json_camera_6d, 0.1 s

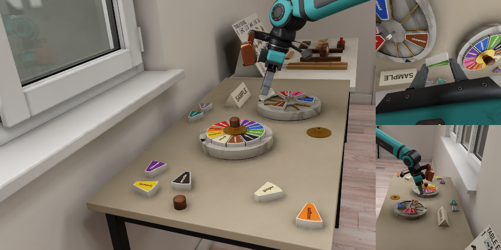R 236 -112 1100, -22 90 37, -21 33 -92, 53. Camera 447, -10 -92 -38
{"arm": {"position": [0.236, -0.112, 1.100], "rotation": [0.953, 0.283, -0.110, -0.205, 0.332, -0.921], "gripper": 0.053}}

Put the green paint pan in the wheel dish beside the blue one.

{"arm": {"position": [0.284, -0.120, 1.105], "rotation": [0.936, 0.290, 0.199, 0.137, 0.223, -0.965], "gripper": 0.043}}
